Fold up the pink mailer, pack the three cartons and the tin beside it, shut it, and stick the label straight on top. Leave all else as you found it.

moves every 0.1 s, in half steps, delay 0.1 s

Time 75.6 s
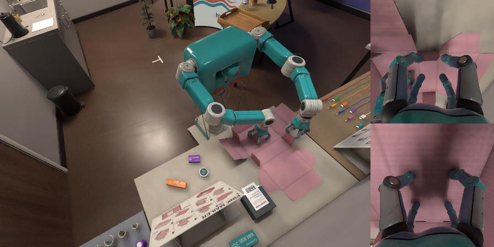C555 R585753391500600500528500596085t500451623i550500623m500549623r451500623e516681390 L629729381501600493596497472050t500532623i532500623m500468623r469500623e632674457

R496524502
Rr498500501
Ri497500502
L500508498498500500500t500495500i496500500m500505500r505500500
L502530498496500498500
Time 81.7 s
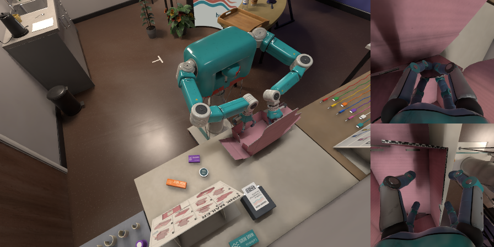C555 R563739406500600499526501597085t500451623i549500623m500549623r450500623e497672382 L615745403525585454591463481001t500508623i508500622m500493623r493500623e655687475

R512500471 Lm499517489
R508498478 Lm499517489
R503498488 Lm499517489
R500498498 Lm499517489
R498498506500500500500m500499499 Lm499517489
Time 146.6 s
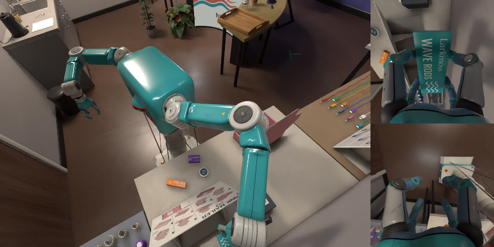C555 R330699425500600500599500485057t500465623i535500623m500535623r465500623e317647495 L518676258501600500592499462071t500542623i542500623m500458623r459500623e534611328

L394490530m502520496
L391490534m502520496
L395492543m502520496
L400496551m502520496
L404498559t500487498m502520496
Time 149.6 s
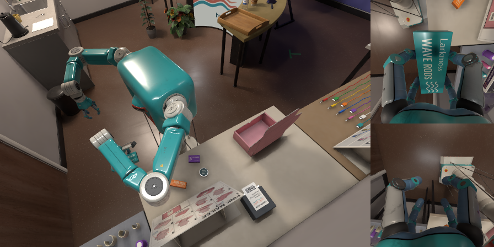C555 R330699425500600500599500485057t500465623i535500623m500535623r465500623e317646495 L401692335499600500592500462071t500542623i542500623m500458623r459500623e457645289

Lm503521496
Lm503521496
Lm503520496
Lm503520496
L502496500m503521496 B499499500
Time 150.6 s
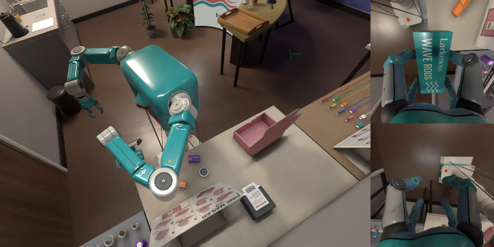C555 R336699427500600500599500487057t500465623i535500623m500535623r465500623e320646497 L409692339499600500593500464071t500542623i542500623m500458623r459500623e464645293

Lm503521496 B455501505
Lm503521496 B449501507
Lm503521496 B444501510
Li480499495m503521495r519500497 B439501513
Lm503521495 B435501515
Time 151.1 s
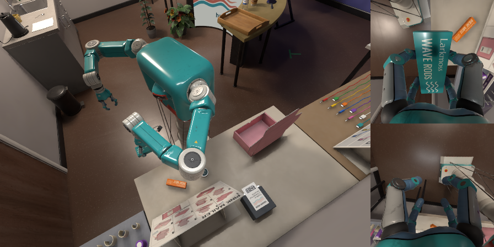C555 R357699441500600500599500490057t500465623i535500623m500535623r465500623e339646510 L433692355499600500594500466071t500542623i542500623m500458623r459500623e487645309

Lm503520496 B432501517
Lm503520495 B430502519
Lm503520495 B430502520
R502498500 Lm503520495 B430501522
L502498500m503520496 B432501523
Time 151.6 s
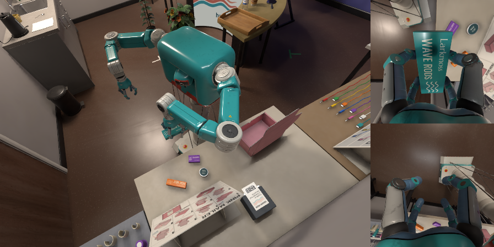C555 R387699461500600500600500494057t500465623i535500623m500535623r465500623e365646529 L466692378499600499595500470071t500542623i542500623m500458623r458500623e521645334

Lm503520496 B434502523
Lm503520496 B437501523
Lm503520496 B442501526
Lm503520496 B448501525
Lm503520496 B453501525
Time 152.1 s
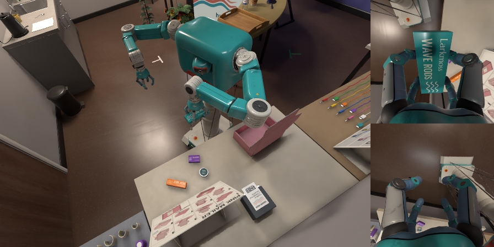C555 R413699480500600500600500498057t500465623i535500623m500535623r465500623e389647547 L495692400499600499596500473071t500542623i542500623m500458623r458500623e553645359

Lm503520496 B460501525
Lm503520496 B468501524
Lm503520496 B475501524
Lm503520496 B483501522
Lm503520496 B492501518
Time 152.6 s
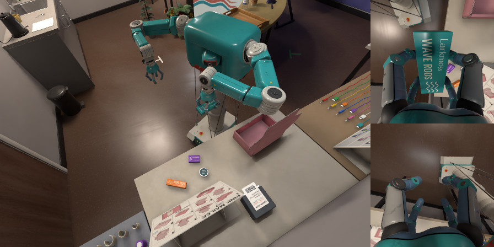C555 R426699490500600500600500500057t500465623i535500623m500535623r465500623e402647558 L511692412499600499597500476071t500542623i542500623m500458623r458500623e571645374

R500498500 Lm503520496 B498502515
Lm503520496 B501502515
Lm503520496 B503502518
Lm503520496 B503503523
Lm503520496 B504504529
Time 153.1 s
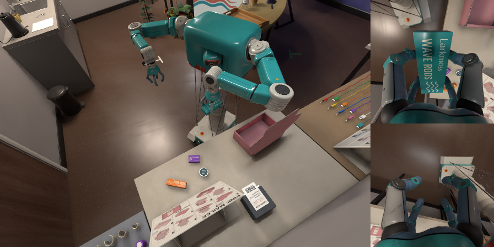C555 R428700484500600500600500507057t500465623i535500623m500535623r465500623e400647551 L517692412500600499598500482071t500542623i542500623m500458623r458500623e580645378

Lm503520495 B505505537
R500498498 Lm503520495 B505506542
R500498498 Lm503520496 B506507547
L502496502m503520496 B507509553
Lm503520496 B507511556
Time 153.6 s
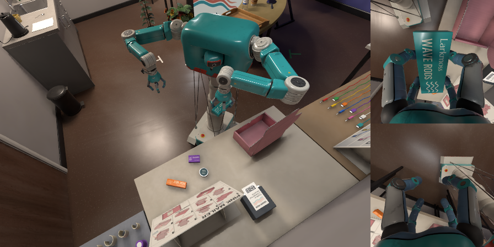C555 R431699465500600500597500524057t500465623i535500623m500535623r465500623e393647529 L531692409500600499600500499071t500542623i541500623m500458623r458500623e597645386

Lm503520496 B508513561
R502498500 Lm503520495 B510515566
L502498500m503520495 B510517564
L502498498m503520496 B509519563
Lm503520496 B510522563
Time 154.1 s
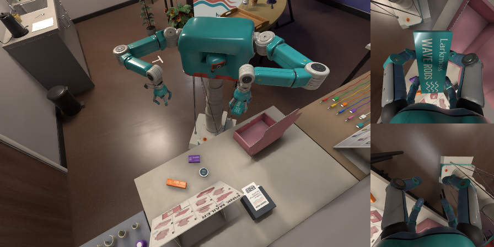C555 R444700434500600500587500550057t500465623i535500623m500535623r465500623e389647486 L555692409500600499596500527071t500542623i541500623m500458623r458500623e624645405

Lm503520496 B510525561
Lm503520496 B509527562
Lm503520495 B509529562
L502498502500498500500m503520495 B509532559
L500498500m503520495 B508535557
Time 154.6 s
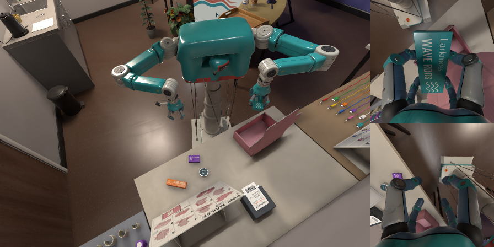C555 R466699405500600500567500574057t500465623i535500623m500535623r465500623e398647438 L580692416500600499583500556071t500542623i541500623m500458623r458500623e647645433

Lm503520496 B507537557
Lm503520496 B507539553
Lm503520496 B506542549
Lm503520496 B506544545
Lm503520496 B505546540
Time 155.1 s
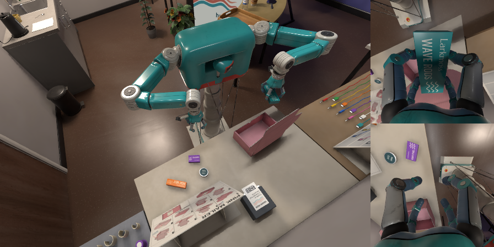C555 R493699385500600500544500590057t500465623i535500623m500535623r465500623e419647397 L600692427500600499564500577071t500542623i541500623m500458623r458500623e660645463

Lm503520495 B504549534
Lm503520495 B503551528
Lm503520496 B501553522
Lm503520496 B500554516
L498496502500502500500m503520496 B500556509
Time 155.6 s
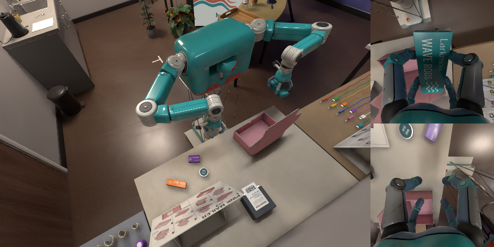C555 R514700375500600500526500596057t500465623i535500623m500535623r465500623e441647372 L611692436500600499548500588071t500542623i541500623m500458623r458500623e663645484

R498496504 Lm503520495 B500557502
Lm503520495 B499558501
Lm503520495 B499558504
Lm503520496
L502498502m503520496
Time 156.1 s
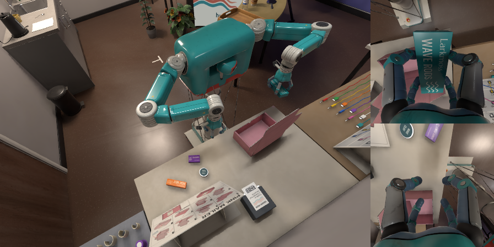C555 R513699376500600500526500596057t500465623i535500623m500535623r465500623e441647371 L611692436500600499549500587071t500542623i541500623m500458623r458500623e663645485

R502498500 Lm503520496
Lm503520496
Lm503520495
Lm503520495
Lm503520495
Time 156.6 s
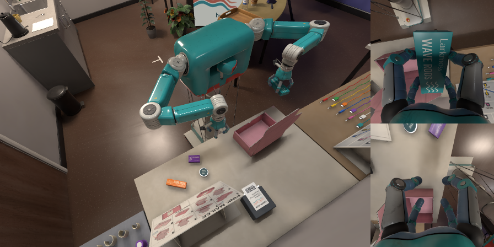C555 R517699375500600500523500597057t500465623i535500623m500535623r465500623e445647368 L612692439500600500546500589071t500542623i541500623m500458623r458500623e663645490

Lm503520496
Lm503520496
Lm503520496 B500500500
R500504500e498514500 L500504500m503520495
R502516504e504534498 L502516504m503520495e500530500
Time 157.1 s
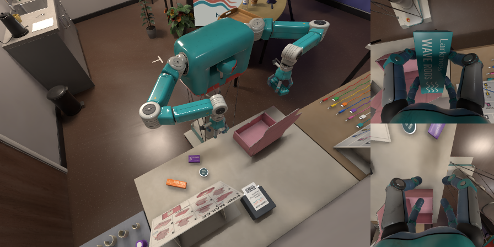C555 R518700376500600500522500598057t500465623i535500623m500535623r465500623e445647369 L612692440500600500545500589071t500542623i541500623m500458623r458500623e663645490

R494534500500502500500e496552500 L496534496500502500500m503520495e499552492
R492546499e494564502 L496546494m503520496e499562490
R496550504e498568500 L498550502m503520496e500564496
R502550504e506564498 L499550508m503520496e502560500
R504546502500498500500e508558497 L502546506500498500500m503520495r519501496e502554500
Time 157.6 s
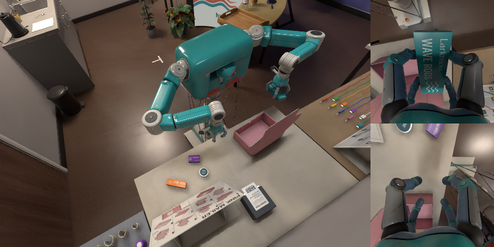C555 R515711376500600500525500597057t500465623i535500623m500535623r465500623e444661369 L612704438500600499548500588071t500542623i541500623m500458623r458500623e663658488

R504540500e506556496 L502540502m503520495r519501496e502550500
R502530500e504552496 L500530502m503520495r519501496e502546498
R500516502e502536498 L498514504m503520496r519501496e500532496
Re502518500 Lm503520496r519501496
Lm503520496r519501496
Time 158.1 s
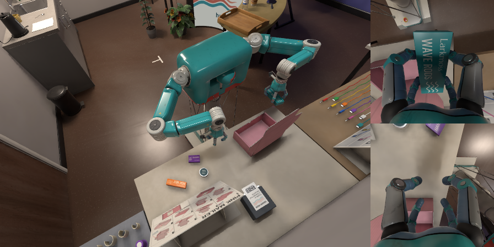C555 R516720375500600500524500597057t500465623i535500623m500535623r465500623e445675368 L612712438500600500547500588071t500542623i541500623m500458623r458500623e663670488

R498498502 Lm503520495r519501496
L500500500m503520495r519501496
Lm503520495r519501496
R487498491500506500500t500492500i509500500m500508500r491500500 L495502488500496500500m503520496r519501496
R464500473500516500500t500486500i514500500m500514500r486500500 L484510465500490498500m503520496r519501496
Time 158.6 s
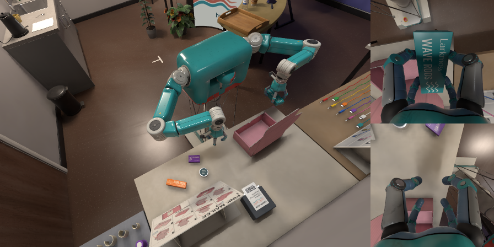C555 R516720375500600500524500597057t500465623i535500623m500535623r465500623e445675368 L612713438500600500547500589071t500542623i541500623m500458623r458500623e663670487

R441502456500524500500i513500500 L472518438502486498500i480501495m503520496r519501496
R428504445500526500500m500508500 L464524415502486496500i480501495m503520496r519501496
R422504438500526500500 L463528405502486496500i480501495m503520495r519501496
R418502438500526500500 L461530403500484498500i480501495m503520495r519501496
R418502438500526500500 L462532409500484498500i480501495m503520496r519501496
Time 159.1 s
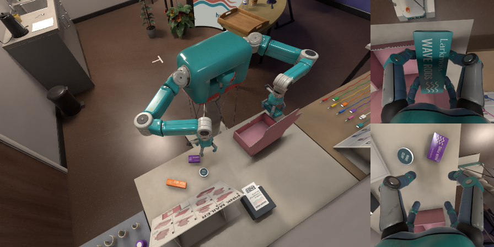C555 R499721361500600500546500589084t500451623i548500623m500548623r452500623e430671375 L604719417502600502535497594071t500542623i541500622m500458623r458500623e654675469

R420502438500524500500 L468536421500484496500i480501495m503520496r519501496
R420502438498524500500 L478540444500488496500i480501495m503520496r519501496
R420502440498526500500 L490542475i480501495m503520496r519501496
R420502440500526502500 L498534496i480501495m503520496r519501496
R420502440500526502500 L500516502i480501495m503520496r519501496
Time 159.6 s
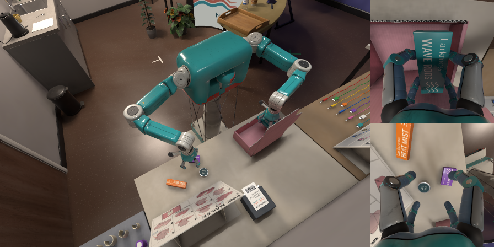C555 R477722344500600500566500576084t500451623i548500623m500548623r451500623e417664383 L598731402505600504525495597071t500542623i541500622m500458623r458500623e642680456

R420504438498526500500 Li480501495m503520496r519501496
R420504438498524500500 Li480501495m503520496r519501496
R428518445500524500500 Li480501495m503520496r519501496
R439544456500526500500 Li480501495m503520496r519501496
R460560471500520502500e504522494 Li480501495m503520496r519501496
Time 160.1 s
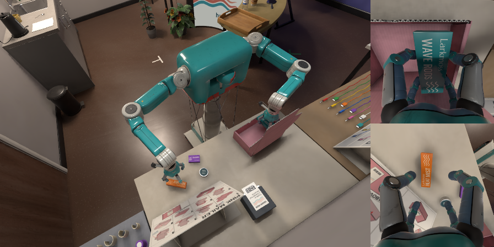C555 R456726328500600501582499558084t500451623i548500623m500548623r451500623e414664386 L598732402504600503525496597071t500542623i541500622m500458623r458500623e642681456

R481560489 Li480501495m503520496r519501496
R496542498498502500500 Li480501495m503520496r519501496
R500520502 Li480501495m503520496r519501496
Li480501495m503520496r519501496
Li480501495m503520496r519501496
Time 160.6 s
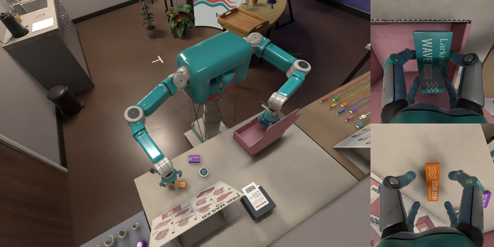C555 R453738325500600500585500552084t500451623i548500623m500549623r451500623e415669385 L598732402504600503525496597071t500542623i541500622m500458623r458500623e642681456

Li480501495m503520496r519501496
R506514500t500505500i495500500m500495500r505500500 L502508500i480501495m503520496r519501496
R514546499500498500500 L504530496i480501495m503520496r519501496
R516562499t500505500i495500500m500495500r505500500 L504548496i480501495m503520496r519501496
R508552499t500505500i495500500m500495500r505500500 L502556498i480501495m503520496r519501496
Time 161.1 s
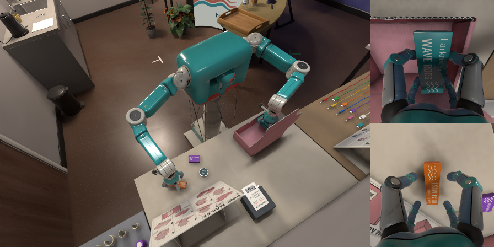C555 R455745324500600500585500553077t500455623i545500623m500545623r455500623e417672384 L599736401504600503525496597071t500542623i541500622m500458623r458500623e642683456

R500534502t500505500i495500500m500495500r505500500 L500554502i480501495m503520496r519501496
R498522502t500505500i495500500m500495500r505500500 L498544502i480501495m503520496r519501496
R500512502t500505500i495500500m500495500r505500500 L500534502i480501495m503520496r519501496
Rt500505500i495500500m500495500r505500500 L500526500i480501495m503520496r519501496
R500500502t500505500i495500500m500495500r505500500 L500520502i480501495m503520496r519501496
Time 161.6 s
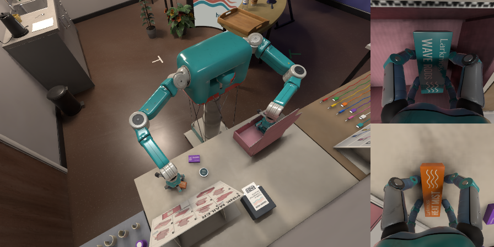C555 R455753324500600500585500553063t500462623i538500623m500539623r461500623e419677383 L599750401504600503525496597071t500542623i541500622m500458623r458500623e640690457

Rt500505500i495500500m500495500r505500500 L500514502i480501495m503520496r519501496
Rt500505500i495500500m500495500r505500500 Li480501495m503520496r519501496
Rt500505500i495500500m500494500r505500500 L498500500i480501495m503520496r519501496
Rt500505500i495500500m500495500r505500500 Li480501495m503520496r519501496
Rt500500499i499500500m500499500r505500500 L500498502i480501495m503520496r519501496
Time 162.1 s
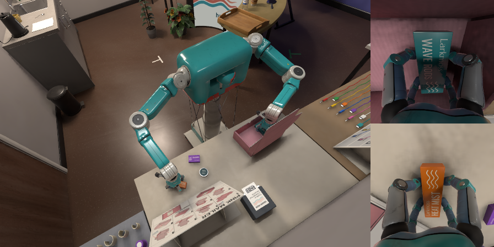C555 R455753324500600500585500553051t500469623i533500623m500532624r468500623e419678383 L599753401504600503525496597071t500542623i541500622m500458623r458500623e639692457

Rt500503499i495500499m500495499r505500499 Li480501495m503520496r519501496
Rt500509497i488500496m500487496r512500496 Li480501495m503520496r519501496
Rt500515495i480500493m500479492r519500493 Li480501495m503520496r519501496
Rt500515495i479500492m500479492r520500492 Li480501495m503520496r519501496
Li480501495m503520496r519501496
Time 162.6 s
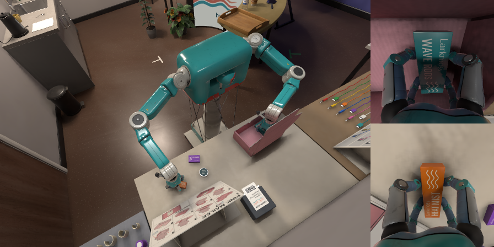C555 R455753324500600500585500553046t500471623i530500623m500530623r471500623e419678383 L599753401504600503525496597071t500542623i541500622m500458623r458500623e639692458

R500488502i481500493 Lt500493499i489501498m502510498r510501498
R500476502 L498500502t500499500i499500500m500501500r501500500
R500460500500504500500 Lt500502500i501500500m500499500r499500500
R500446500500510500500 L500498502t500503500i502500500m500498500r498500500
R500428500500514500500 L500492502t500503500i503500500m500497500r497500500
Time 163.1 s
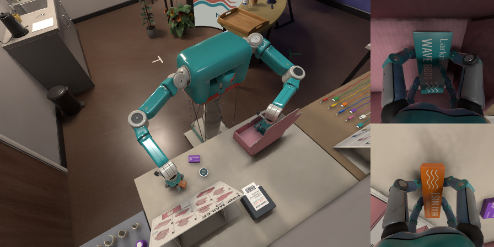C555 R455747324500600500586500551045t500471623i530500623m500530623r471500623e418676383 L599753401504600503525496597075t500544623i543500623m500456623r456500623e639692458

R502408502500516500500 L500484502t500504500i505500500m500496500r495500500
R519404513500516500500 L500468500t500504500i505500500m500495500r495500500
R548420528500516500500 L498450500t500502500m500498500
R573450539502516500500e511482491 L498436502i501500500r499500500e510462495
R587478546502516500500 L498428504
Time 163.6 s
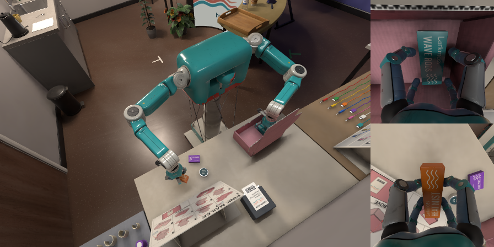C555 R463726328500600500593500537045t500471623i530500623m500530623r471500623e416666384 L599745401504600503525496597084t500549623i549500623m500451623r451500623e640689457

R595494551500516500500 L501420512500500500500
R596496553500516500500 L504410522
R596496553502516500500 L517418543500512502500
R596498553502518498500 L531440568500532502500
R596498553500518498500 L542462587500546504500
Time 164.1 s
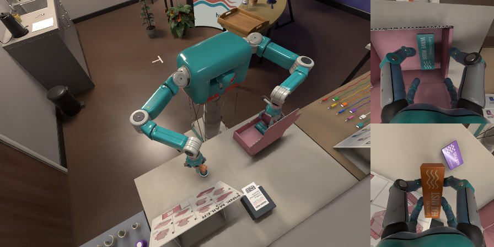C555 R489725342500600501597500523045t500471623i530500623m500530623r471500623e424669378 L601724408504600502532497595084t500549623i549500623m500451623r451500623e646678459

R596496553500516500500 L543472593500552504500
R596496553500516500500 L545476593502552502500
R596496553500516500500 L545478593502552502500
R594498553500516500500 L540480585500550504500
R594496553500516500500 L533484571500550504500
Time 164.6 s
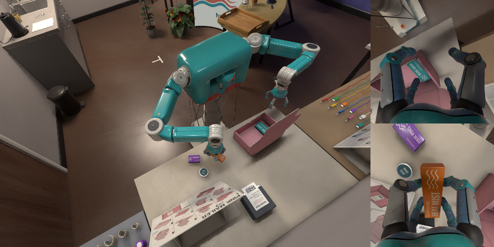C555 R515725356500600500600500507045t500471623i530500623m500530623r471500623e442677369 L614717433501600500573499569084t500549623i549500623m500451623r451500623e661673482

R594496553500516500500e591512482 L521488546500540502500
R594498553500516500500 L509494521500520500500
R596498553500516498500
R597498551500518498500
R595496551500518500500
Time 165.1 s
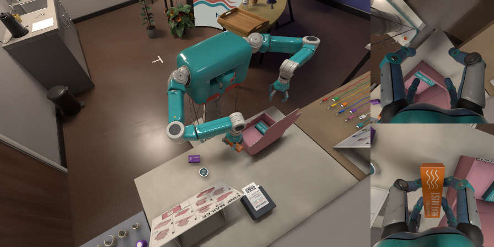C555 R542725370500600500600500492045t500471623i530500623m500530623r471500623e468681365 L618716441500600500586500550084t500549623i549500623m500451623r451500623e666670495

R594496553500516500500
R592500553500516500500
R589502550500516500500
R569512539500512498500
R538530523
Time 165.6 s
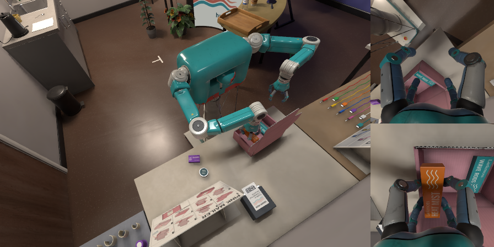C555 R567726384499600501597501476045t500471623i530500623m500530623r471500623e495682370 L618716441500600500586500550084t500549623i549500623m500451623r451500623e665670495

R513530509 L498496500
hold
R500500502
hold
hold
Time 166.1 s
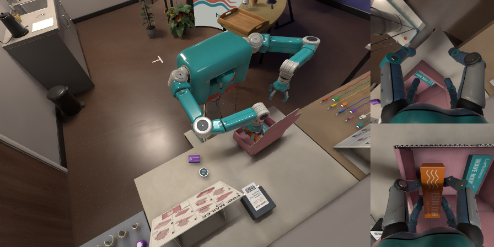C555 R570731386500600501597500475045t500471623i530500623m500530623r471500623e500685373 L618715441500600500586500550084t500549623i549500623m500451623r451500623e665670495

R504518500
R510542501
R508556503
R502556502498500500500
R498552502
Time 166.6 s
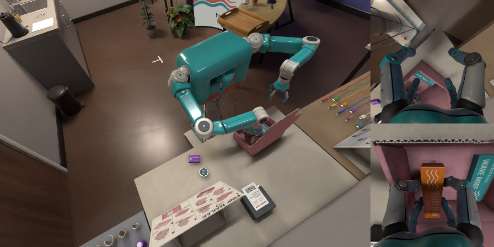C555 R572741386500600501597500475045t500471623i530500623m500530623r471500623e501689374 L618716441500600500586500550084t500549623i549500623m500451623r451500623e665670495

R500542502
R500532502
R500522500m501481493
R498516500m501481493
R498510502m501480493
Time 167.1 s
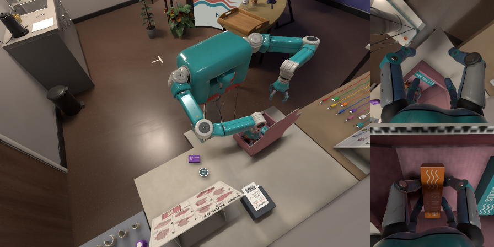C555 R572751385500600500597500475045t500471623i530500623m500530623r471500623e500695376 L618715441500600500586500550084t500549623i549500623m500451623r451500623e665670495

R500504502m501480493e502496498
Rm501481493
Rm501481493
Rm501481493
Rt500510496i485500495m501485495r514500495
Rt500503499i495500499m500495499r505500499
Rt500499500i501500500m500501500r499500500
Rt500498500i502500500m500502500r498500500
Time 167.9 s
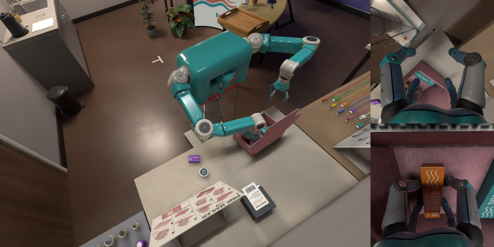C555 R572752386500600500597500475047t500470623i531500623m500530623r470500623e500695376 L618715441500600500586500550084t500549623i549500623m500451623r451500623e665671495

Rt500497500i503500500m500503500r497500500
Rt500496500i504500500m500504500r496500500
Rt500495500i505500500m500505500r495500500
Rr495500500
Ri501500500m500502500r497500500
Rr499500500
hold
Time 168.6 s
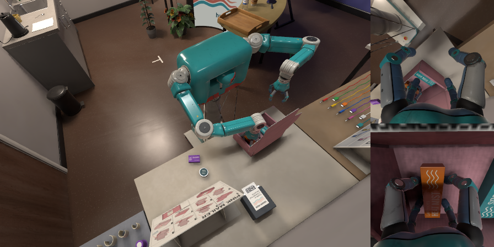C555 R572752386500600500597500475060t500463623i537500623m500537623r463500623e500695376 L618715441500600500586500550084t500549623i549500623m500451623r451500623e665671495

R498496502
R498494502
R500488500
R500478500
R500462502
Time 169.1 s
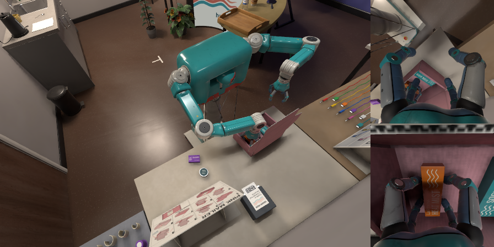C555 R572751385500600500597500475060t500463623i536500623m500537623r463500623e500694376 L618716441500600500586500550084t500549623i549500623m500451623r451500623e665671495

R500444502
R500430502
R498428502
R498452502
hold
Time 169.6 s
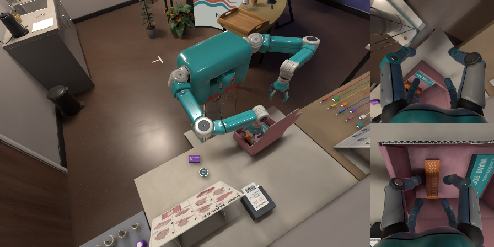C555 R572736386500600500597500475060t500463623i536500623m500537623r463500623e501688374 L618715441500600500586500550084t500549623i549500623m500451623r451500623e665671495

hold
hold
hold
R496466500500498500500t500495500i505500500m500504500r495500500
R486436497500494500500t500487500i513500500m500513500r487500500
